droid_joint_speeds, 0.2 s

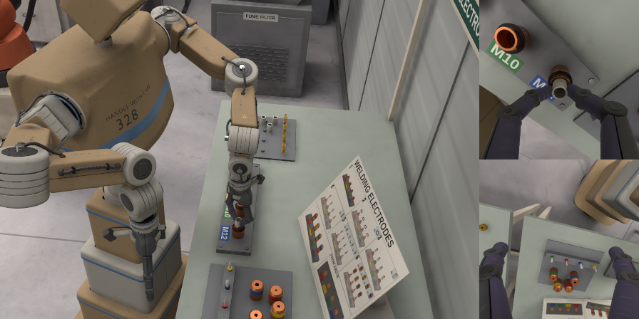R joints 131 51 -130 126 -70 16 39, 318 -344 275, 0 0 -100, -50 87 0, 126, tips 0 -74 146, 0 74 147. L joints 79 -9 -106 61 -72 -3 -45, 380 32 86, 0 0 -100, 89 -45 0, 15, tips 0 17 146, 0 -14 146. Torso joints 656. Base. Camera 758 -942 1245, -27 70 -66, 92 39 4

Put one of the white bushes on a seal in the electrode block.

[0.00, 0.00, 0.00, 0.00, 0.00, 0.00, 0.00, 0.00, 0.000, 0.000, 0.000, 0.000, 0.000, 0.000, -0.10, 0.00, 0.13, -0.10, -0.07, -0.13, 0.59, 1.00, 0.000, 0.000, 0.000, 0.000, 0.000, 0.000, 0.000, 0.000, 0.000, 0.00]
